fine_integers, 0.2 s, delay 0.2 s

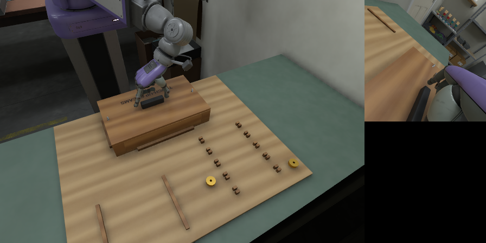R 519 93 903, -1 -1 -100, -1 -100 1, 61, tips 15 -8 122, 15 101 119, 6 34 83, -8 30 72, -17 31 64. Base. Camera 1028 -50 1384, -59 30 -75, 46 89 0
51918,9273,90333,31364,-124,-85,6101,1469,-816,12230,1504,10131,11918,609,3438,8308,-833,2993,7164,-1747,3122,6403,0,0,0

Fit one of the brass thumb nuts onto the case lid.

51955,9266,92240,31363,-118,-88,6122,1467,-786,12235,1596,10063,11939,632,3555,8563,-875,3136,7611,-1806,3270,6853,-7,-3,0
